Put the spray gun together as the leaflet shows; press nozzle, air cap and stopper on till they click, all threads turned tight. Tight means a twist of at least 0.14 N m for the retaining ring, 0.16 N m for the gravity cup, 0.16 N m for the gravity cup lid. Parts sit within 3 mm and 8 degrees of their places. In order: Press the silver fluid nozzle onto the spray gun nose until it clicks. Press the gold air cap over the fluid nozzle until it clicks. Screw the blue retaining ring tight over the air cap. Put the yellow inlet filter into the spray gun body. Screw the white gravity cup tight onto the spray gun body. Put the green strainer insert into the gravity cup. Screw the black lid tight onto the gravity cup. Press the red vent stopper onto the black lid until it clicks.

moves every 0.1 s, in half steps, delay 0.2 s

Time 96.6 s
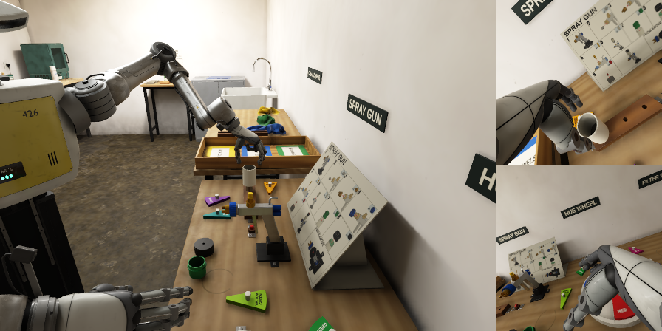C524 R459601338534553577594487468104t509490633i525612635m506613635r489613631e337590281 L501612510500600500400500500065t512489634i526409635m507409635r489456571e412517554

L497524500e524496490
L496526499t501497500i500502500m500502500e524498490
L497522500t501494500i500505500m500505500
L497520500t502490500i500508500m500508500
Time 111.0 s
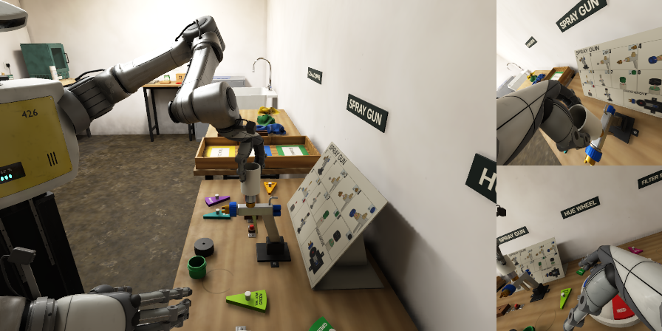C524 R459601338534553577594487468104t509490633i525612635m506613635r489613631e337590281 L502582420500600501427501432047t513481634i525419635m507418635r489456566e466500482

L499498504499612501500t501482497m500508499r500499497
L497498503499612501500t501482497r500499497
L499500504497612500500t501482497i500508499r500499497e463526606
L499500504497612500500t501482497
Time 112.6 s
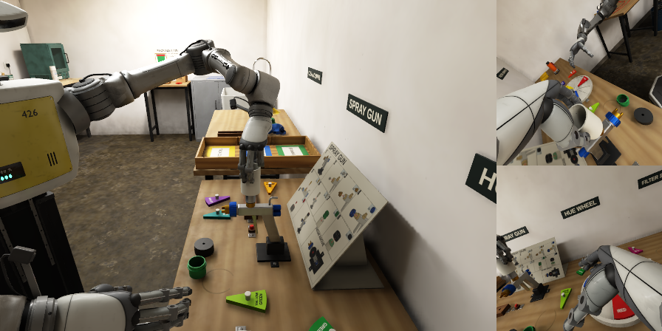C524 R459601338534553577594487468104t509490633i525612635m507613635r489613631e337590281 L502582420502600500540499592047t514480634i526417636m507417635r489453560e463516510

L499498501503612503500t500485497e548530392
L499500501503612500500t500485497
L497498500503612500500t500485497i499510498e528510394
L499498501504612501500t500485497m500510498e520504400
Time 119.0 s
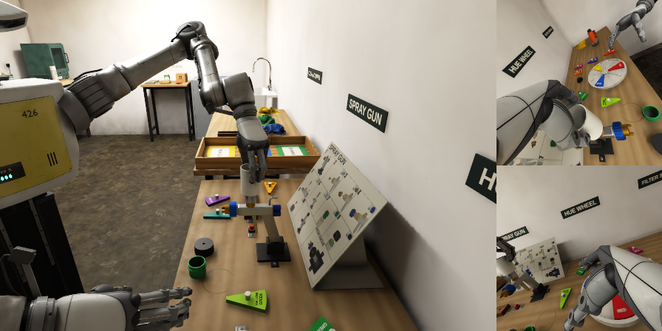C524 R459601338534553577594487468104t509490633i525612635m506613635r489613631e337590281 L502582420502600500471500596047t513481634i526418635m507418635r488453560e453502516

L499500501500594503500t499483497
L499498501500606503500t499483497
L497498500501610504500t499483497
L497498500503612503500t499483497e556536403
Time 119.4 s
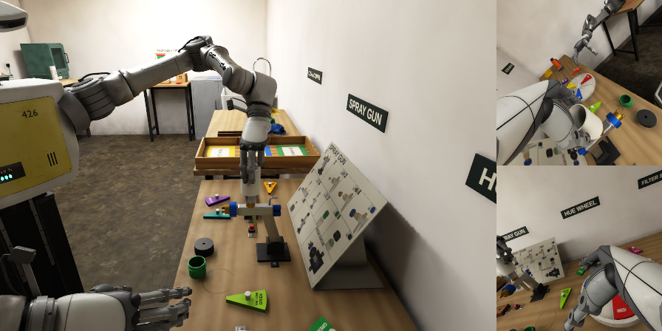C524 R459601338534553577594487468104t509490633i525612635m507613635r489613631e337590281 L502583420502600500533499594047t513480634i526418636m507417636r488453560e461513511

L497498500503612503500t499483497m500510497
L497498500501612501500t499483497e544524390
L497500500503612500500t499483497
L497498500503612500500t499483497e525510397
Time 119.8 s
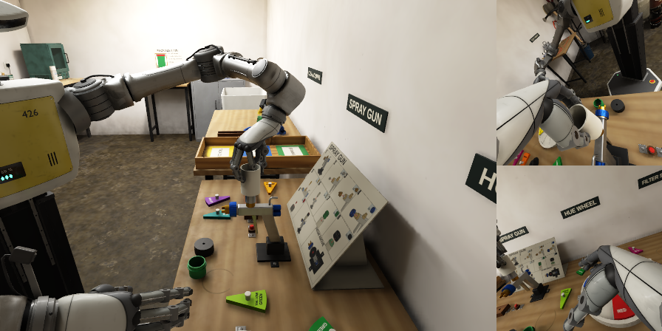C524 R459601338534553577594487468104t509490633i525612635m507613635r489613631e337590281 L502583420501600499591499542047t513481634i526418636m507417635r488453560e471519493

L497498500504612501500t499484497
L497498500504602499500t499492499i500504499m500504499e509492421
L497498500504584499500t500499500i500499500m500499500e499470436
L497498500503554500500t500501500e496470453
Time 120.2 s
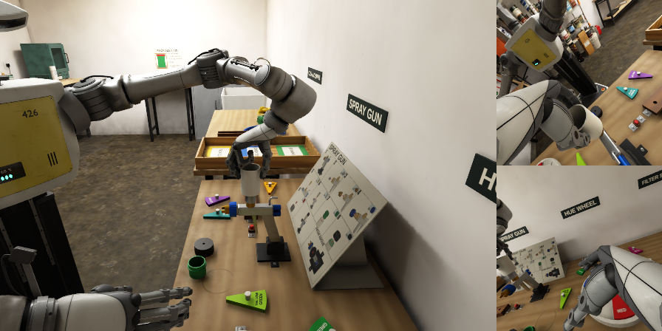C524 R459601338534553577594487468104t509490633i525612635m506613635r489613631e337590281 L502583420501600499594499466047t513481634i526418635m507417635r488453560e474520477

L499498501503526500500i500499500m500499500
Lt500501500i500499500m500499500
Lt500501500i500498500m500498500
Lt499505500i500495500m500495500r500501501
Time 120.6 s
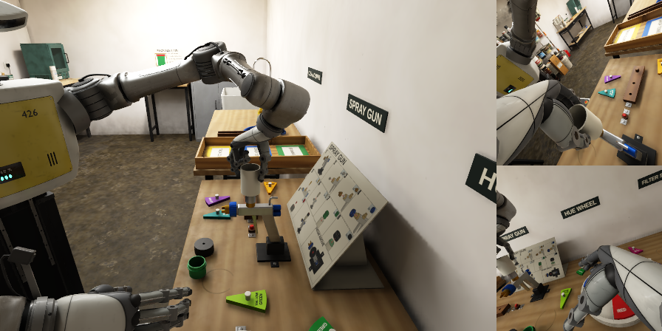C524 R459601338534553577594487468104t509490633i525612635m507613635r489613631e337590281 L502583420501600500583500444051t513483634i526416635m507416635r488453560e474516472

Lr500502505
Lm500497500r500501505
L496498501500498500500t500501500r501501506
L496498501500476500500r501501506
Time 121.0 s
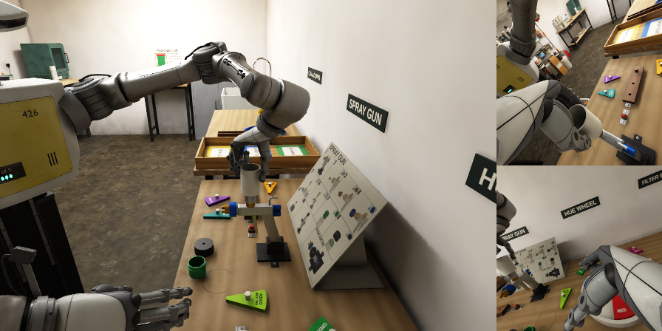C524 R459601338534553577594487468104t509490633i525612635m506613635r489613631e337590281 L502583420501600500583500444060t512487634i526412635m507411635r488455564e474516472

L499498501499446499500e500502511
L500498503497416500500r500501504e497496528
L499498504497394500500r500501502
L499498504499382501500e485490571
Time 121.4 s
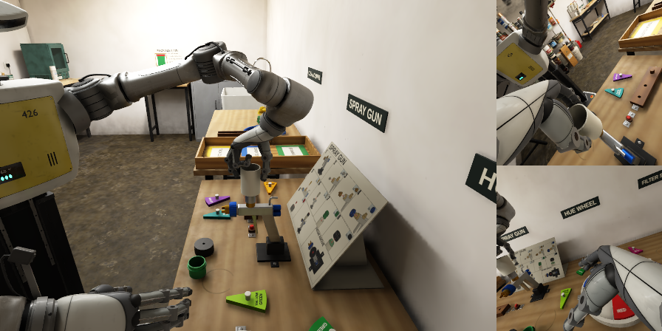C524 R459601338534553577594487468104t509490633i525612635m506613635r489613631e337590281 L502583419501600500597499475060t512487634i526411635m507411635r489456570e473515476

L497498503499378501500
L497496503497378500500e468478596
L497496503497376500500
L496496501497376500500e451464593
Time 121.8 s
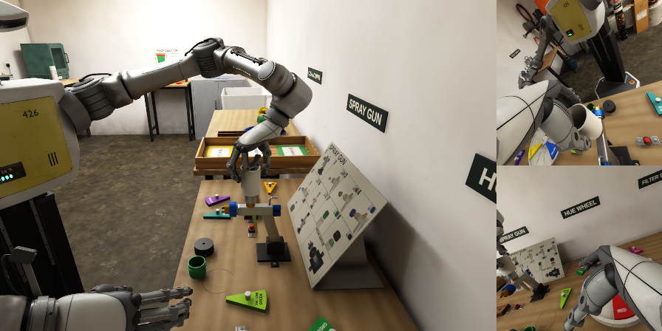C524 R459601338534553577594487468104t509490633i525612635m506613635r489613631e337590281 L502583420501600501582498557060t512487634i526411635m507411635r489457571e468511493

L496498501497378500500
L496498501496392499500e450452557
L496498501497408497500
L497498500497420497500e463434502
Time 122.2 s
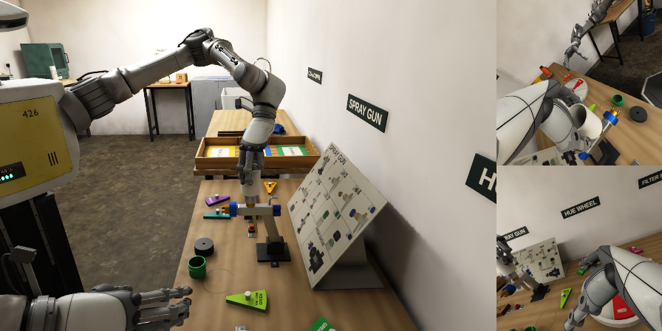C524 R459601338534553577594487468104t509490633i525612635m506613635r489613631e337590281 L502583420500600501512499599060t512487634i526411635m507411635r489457571e458503510

L497498497497432497500
L496496499499444499500e474432467
L493496501499452499500e485466484
L493498501499454499500e498514516
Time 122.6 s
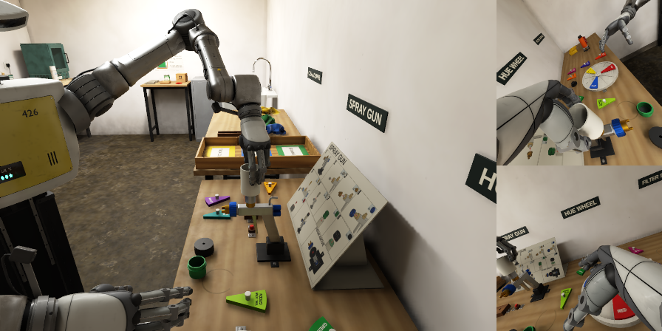C524 R459601338534553577594487468104t509490633i525612635m507613635r489613631e337590281 L502583420500600501463499593060t512487634i526411635m507411635r489457571e451489508

L494500500499454499500e511546534
L499500501500440500500e521566536
L500498500499412499500e532572516
L499496499499390499500e540548478
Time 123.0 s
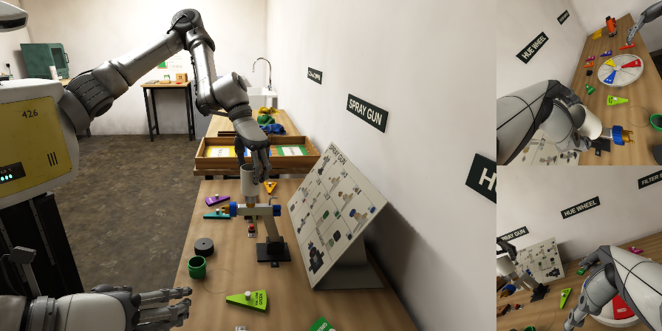C524 R459601338534553577594487468104t509490633i525612635m507613635r489613631e337590281 L501583420499600501432499573060t512487634i526411635m507411635r489457571e452496513

L497496497499380499500
L496498496499378499500e544478396
L497498497501378499500
L497498500503378500500e533468367
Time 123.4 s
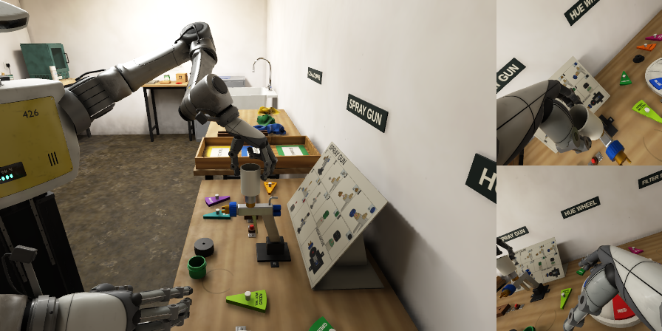C524 R459601338534553577594487468104t509490633i525612635m507613635r489613631e337590281 L502583420500600499400500500060t512487634i526411635m507411635r489457571e459500504

L497498500503378500500
L496498499503388500500t501497500i500503500m500503500
L494498500503406503500t501495500i500505500m500505500e511494405
L494498500503434503500m500505500
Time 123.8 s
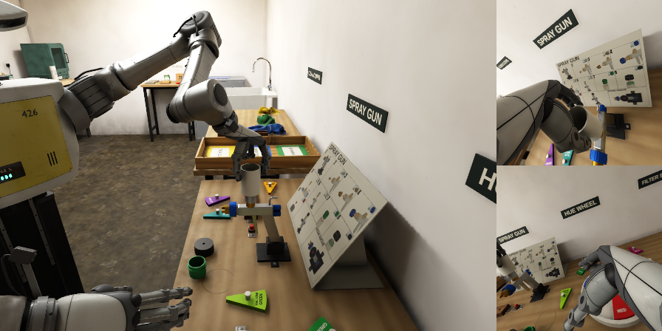C524 R459601338534553577594487468104t509490633i525612635m506613635r489613631e337590281 L502583420501600499434500425059t512487634i526412635m507411635r489457571e465496481

L496498501501466501500t501496500i500505500m500505500
Lt501496500i500505500m500505500
L497498503t501496500m501500500
Lt500497500i499501500m500501500
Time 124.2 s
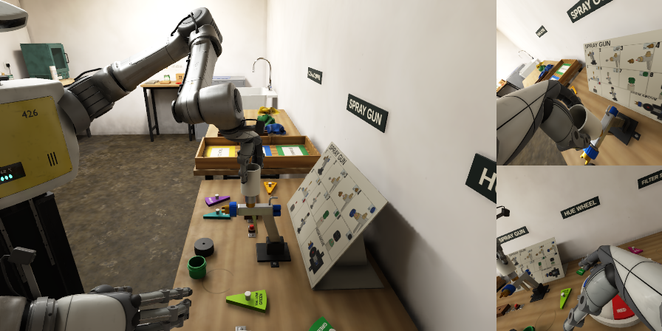C524 R459601338534553577594487468104t509490633i525612635m507613635r489613631e337590281 L502583420501600499460500408049t513482634i526417636m507417635r489457571e465495473

L497498500500512500500t501490498i499504499m500504498r500500498
L499498501500536500500t501482497i499508499m499509498r500500497
L497498503500566500500t501481496i499510498m500510497r500500497
L499498504500590500500t501480496i499512498m500511497r500500497e492506569
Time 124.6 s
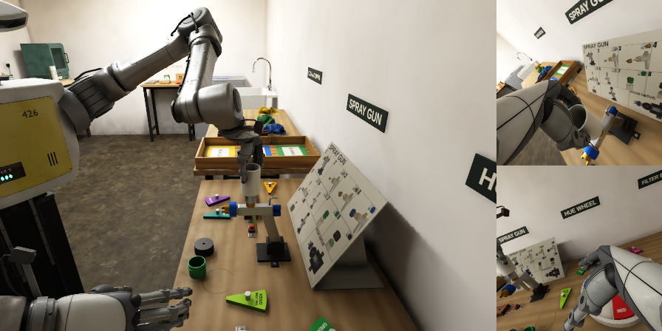C524 R459601338534553577594487468104t509490633i525612635m507613635r489613631e337590281 L502583419500600500450500413047t513480634i526418635m507417635r489457569e465495475

L499498504500606500500t501480496r500500497
L497498503500612500500t501480496m500510498r500500497
L497498503499612499500t501479496r500500497e476526610
L497498503497612500500t501480496r500499497
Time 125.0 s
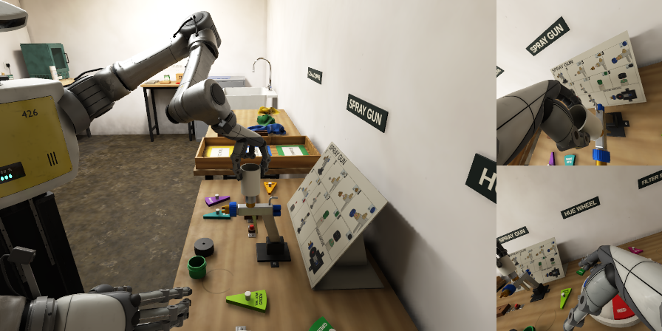C524 R459601338534553577594487468104t509490633i525612635m507613635r489613631e337590281 L501583420500600501403500477046t513480634i526419635m507418635r489456565e462498493

L497498503499612501500t501479496r500499497
L500498503499612501500t501480496r500499497e465524582
L500498503497606500500t501480496i499510498r500499498
L497498503497592500500t501481497
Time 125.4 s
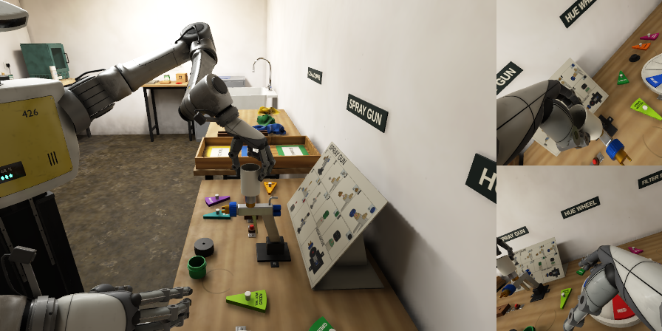C524 R459601338534553577594487468104t509490633i525612635m506613635r489613631e337590281 L501583420500600501411499545046t513480634i526419635m507418635r489455562e456503513

L499500504499582501500t501481497r500498499e490484504
L500500503499576501500t501482497e500484489
L501498501499572501500t501482497i498510499e511508489
L501500501500570500500t501483497m500509498e523538495
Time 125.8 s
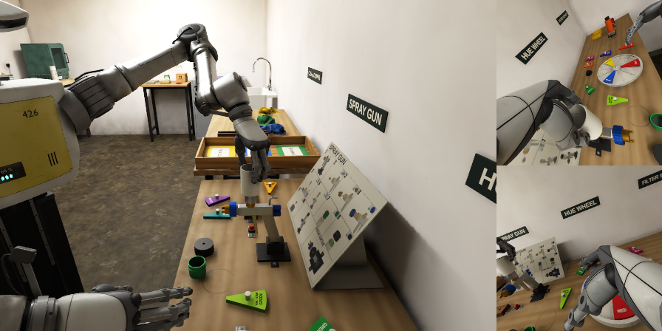C524 R459601338534553577594487468104t509490633i525612635m506613635r489613631e337590281 L501583420500600501453499588046t514480634i527418635m507418635r489453560e453501517

L500500503500576500500t501483497e534558489
L500500503500588503500t501484497i499509499
L499500501500602503500t500485497m500509498
L499498499500610503500t500486498
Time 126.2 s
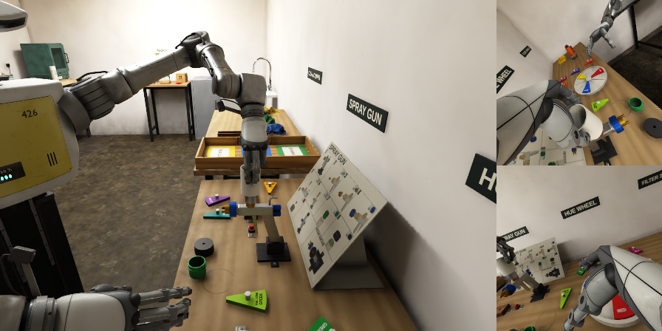C524 R459601338534553577594487468104t509490633i525612635m507613635r489613631e337590281 L502583420501600501506499600046t514480634i526418636m507417635r489453560e458510515

L499498499500612503500t500486498
L497498500500612503500t500486498m500509498
L497498500501612501500t500486498e547528393
L497498500501612501500t500486498i498508499m500508498
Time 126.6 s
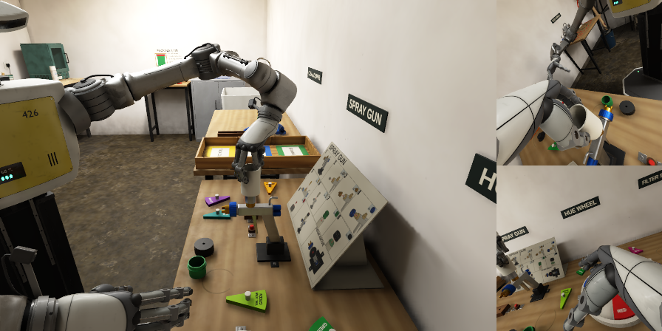C524 R459601338534553577594487468104t509490633i525612635m507613635r489613631e337590281 L502583420501600499575500566047t513480634i526418636m507418635r489453560e468519500

L497498500503612500500t500486498e528510394
L497498500503612500500t500486497
L497498500503608500500t500486497e514500414
L497498500503592500500t500485497e504480429
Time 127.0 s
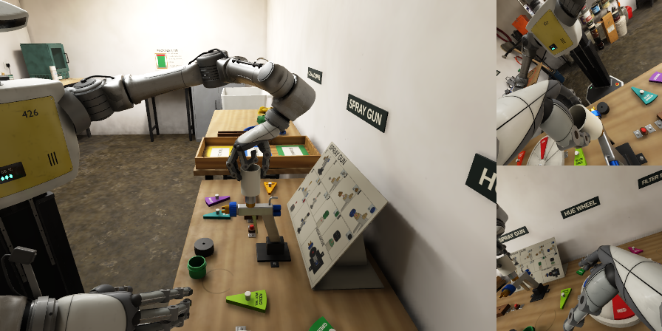C524 R459601338534553577594487468104t509490633i525612635m506613635r489613631e337590281 L502583420501600499598499483047t513481634i525418636m506418635r489453560e474521482

L497498500503570500500t500483497i500509498m500508498e496466445
L497498503503538500500t500482497i500512498m500509498
Lt500481497
Lt500481496
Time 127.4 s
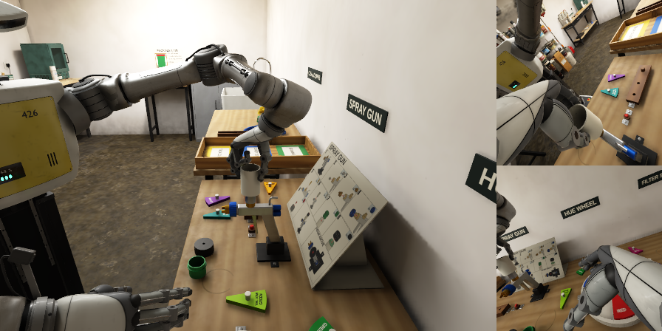C524 R459601338534553577594487468104t509490633i525612635m506613635r489613631e337590281 L502583420500600500584500446046t513481634i525418636m505419635r489453560e474516473

Lt500481496
Lt500481496i500510498
Lt500482497m502508498
Lt499482497
Lt499482497
Lt499488498i499507499m501505499
L499500501500502500500t500497500i500501500m500501500
L500502503500500500500t500501500i500499500m500499500
Lm500499500
L499494504t500501500i500499500m500499500
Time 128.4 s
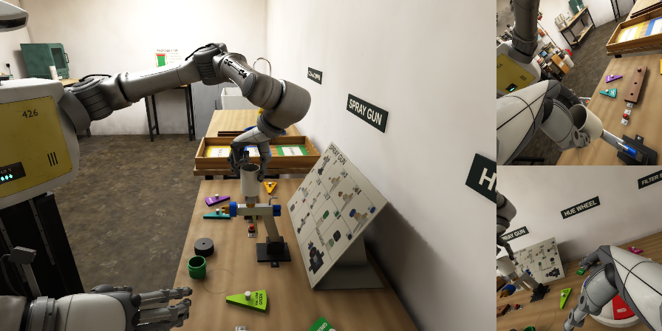C524 R459601338534553577594487468104t509490633i525612635m507613635r489613631e337590281 L502583419500600500585500447048t513482634i526417636m506418635r489453560e474517472

L497480503i500499500m500499500
L496464499t500502500i500498500m500498500
L487456490t499504500i500496500m500495500r500501503e493476484
L473462478500504500500m501496500r500502506e489462474
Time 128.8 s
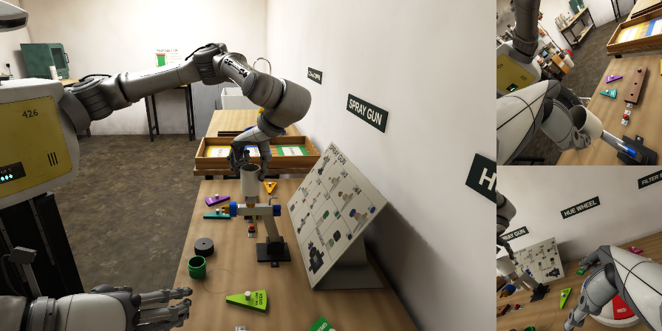C524 R459601338534553577594487468104t509490633i525612635m507613635r489613631e337590281 L502580420500600500584500446052t513483634i526416635m505416636r489453560e473515473

L450490460500506500500t500502500r500503507e492470466
L430522445500506500500r500502507e499492465
L421556445500506500500r500501505e506516466
L420578452500508500500e509528466
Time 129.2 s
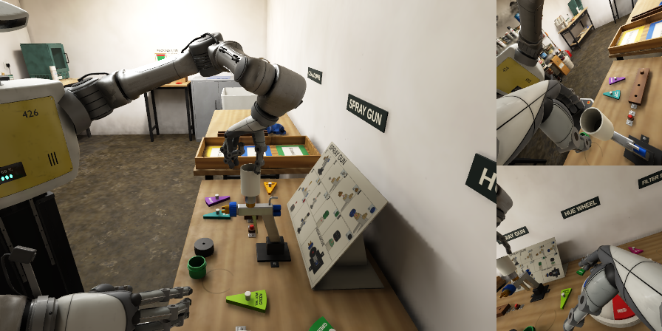C524 R459601338534553577594487468104t509490633i525612635m506613635r489613631e337590281 L493578412500600500583500444058t512487634i526412635m506412635r489456568e472509468

L424594462r500500502e512540466
L431602469499506501500e512546466
L437608478e515560469
L442614484499504501500e514572475
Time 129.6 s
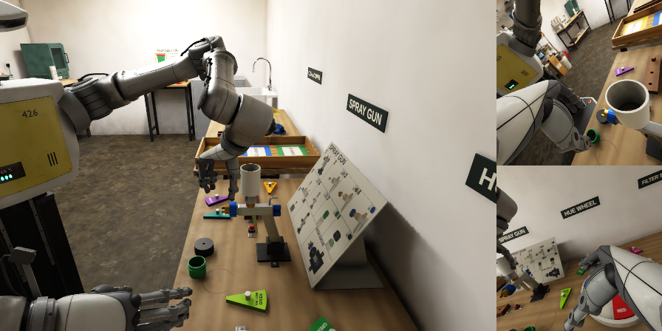C524 R459601338534553577594487468104t509490633i525612635m506613635r489613631e337590281 L479593404501600501580500440058t512487634i526412635m506412635r489456571e474515462

L448614489499504501500
L456610492
L467596498499502499500
L479578501e502546482
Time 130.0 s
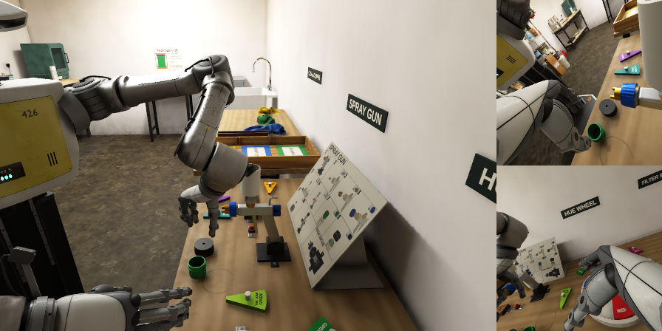C524 R459601338534553577594487468104t509490633i525612635m506613635r489613631e337590281 L468617400500600501578501438058t512487634i526412635m506412635r489456571e476530457

L489552503
L496532501
L499514501
hold
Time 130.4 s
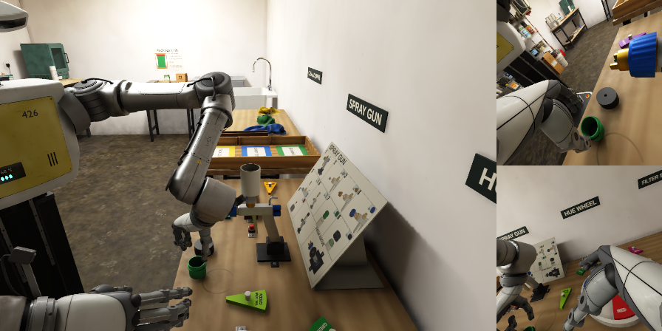C524 R459601338534553577594487468104t509490633i525612635m506613635r489613631e337590281 L464632400500600501578500437058t512487634i526412635m506412635r489456571e476537454

hold
L499498501
hold
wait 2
L499506501
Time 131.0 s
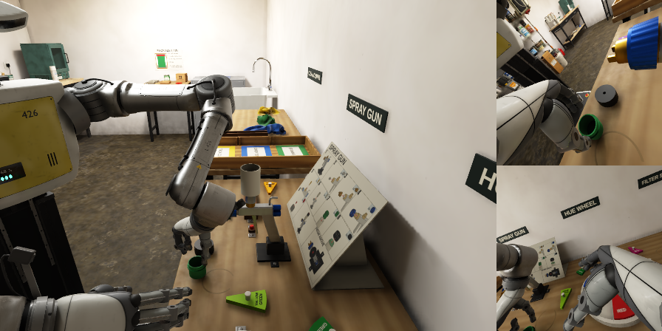C524 R459601338534553577594487468104t509490633i525612635m506613635r489613631e337590281 L464633400500600500578500437058t512487634i526412635m506412635r489456571e476538454

L500516500499500501500t500498500i500502500m500502500
L500522500t501495500i500505500m500505500
L500520503t501491500i500509500m500509500
L499518504t501495500i500505500m500505500
L499514501t501496500i500505500m500505500
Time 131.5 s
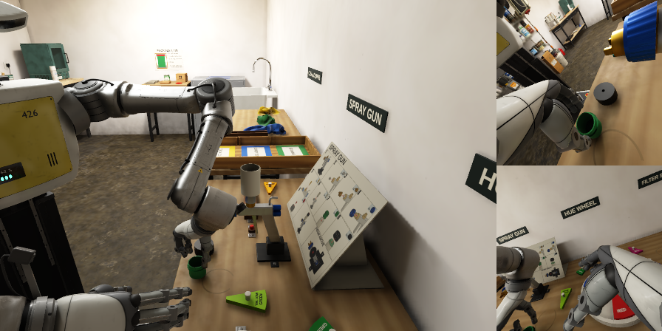C524 R459601338534553577594487468104t509490633i525612635m506613635r489613631e337590281 L464637399500600500578500437049t513482634i526417636m506417636r489456571e476541453

L499506501t501497500i500503500m500503500
Lt500498500i500502500m500502500
Lt500494499i499503499m500503499r500500498
Lt501489498i499505499m500504498r500500497
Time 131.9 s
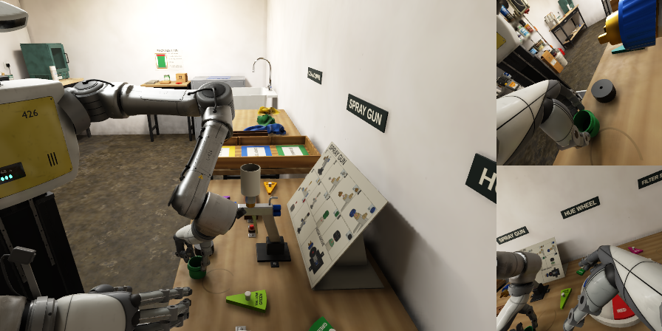C524 R459601338534553577594487468104t509490633i525612635m506613635r489613631e337590281 L464639400500600500578500437043t514480634i526421636m506421636r489456571e476542453

Lt501489498r500500497
L499484501t501488498i499507499m500506499r500500497
L497468503t500489498r500500497e500478497
L499446501t500489498r500500497
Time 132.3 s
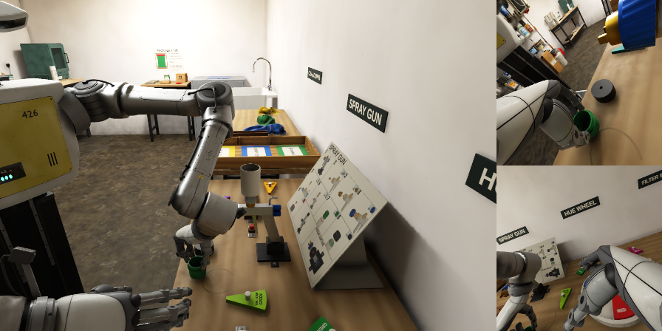C524 R459601338534553577594487468104t509490633i525612635m507613635r489613631e337590281 L464639400500600500578500437041t514478634i526421635m506421635r489456568e476542453

L500428503t500489498r500500497
L506402503500496500500t500489498m500506498r500499497
L510384504500492500500t500489498r500499497e496434521
L514372506501490501500t500489498r500499497e491426523
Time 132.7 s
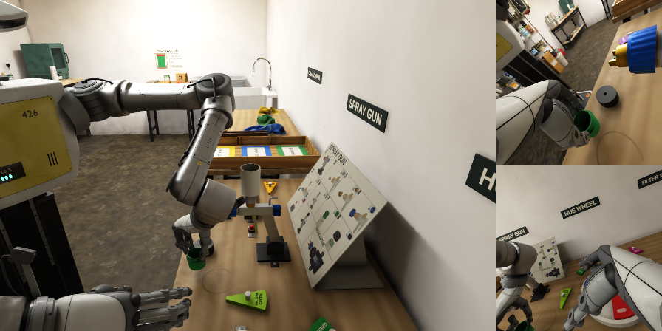C524 R459601338534553577594487468104t509490633i525612635m507613635r489613631e337590281 L464627400500600499578500437041t514478634i525422635m506422636r489456565e476532457

L518370507501486501500t500489498i500506499e488430525
L527370510501480501500t500488498r500499498e487436530
L534372515500476500500t500488498e485440531
L542376520500470500500t500488498r499498499e484446535
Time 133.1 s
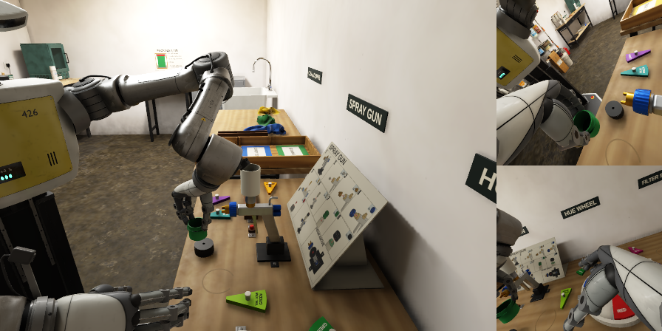C524 R459601338534553577594487468104t509490633i525612635m506613635r489613631e337590281 L469597401500600499584500446041t514478634i526422635m506422635r489455561e474517463

L549380527501464501500t500488498e484454535
L562386535501456501500t500488498e484460538
L572396542500448500500t500488498e485466537
L583418550500440500500t500488498
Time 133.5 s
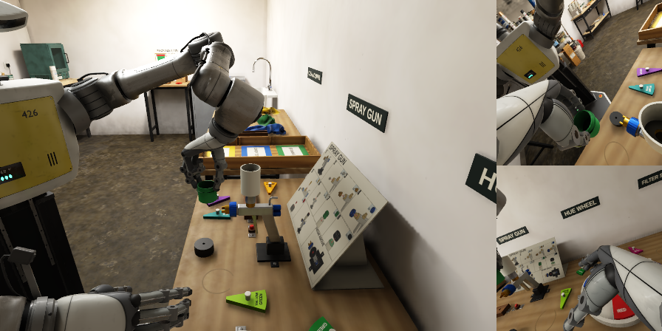C524 R459601338534553577594487468104t509490633i525612635m506613635r489613631e337590281 L477575405500600499594500465041t514478634i526422635m506422635r489453560e470506472

L588440556500436500500t500488498
L583476553501440501500t500488498
L566508545503452500500t500488498e501514521
L536526526501472499500t500488498e504514510
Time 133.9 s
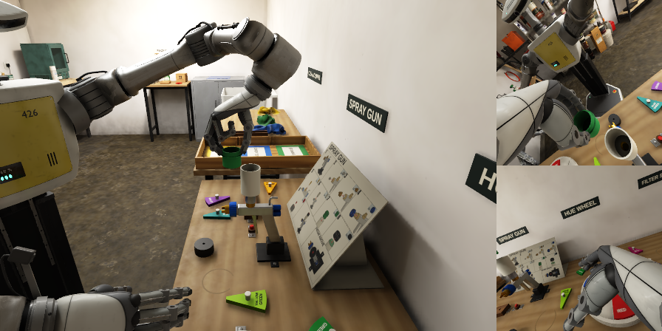C524 R459601338534553577594487468104t509490633i525612635m506613635r489613631e337590281 L495560415500600499600500507041t514478634i526422635m506422635r488453560e468504482

L510526510t500488498e504510501
L499516501t500488498
L497506500t500488498
Lt500488498
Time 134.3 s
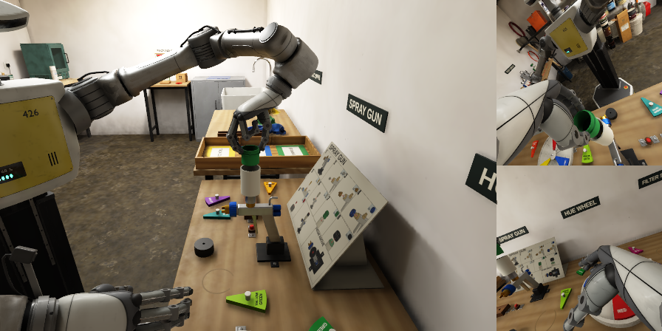C524 R459601338534553577594487468104t509490633i525612635m507613635r489613631e337590281 L502565419500600499597501524041t514478634i526422635m506422635r488453560e469505484

Lt500488498
Lt500488498
Lt500488498
Lt500488498
Lt500488498
Lt500488498
L497498503500498500500t500488498
Lt500488498
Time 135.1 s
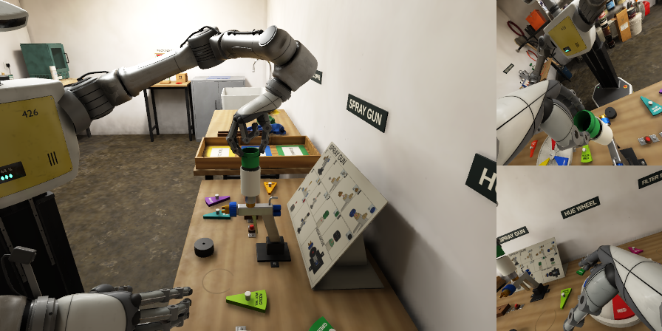C524 R459601338534553577594487468104t509490633i525612635m507613635r489613631e337590281 L502565419500600500597500524041t514478634i526422635m506422635r488453560e469506484

Lt500488498
L497500500t500488498
L497506500t500488498
L499512501t500488498
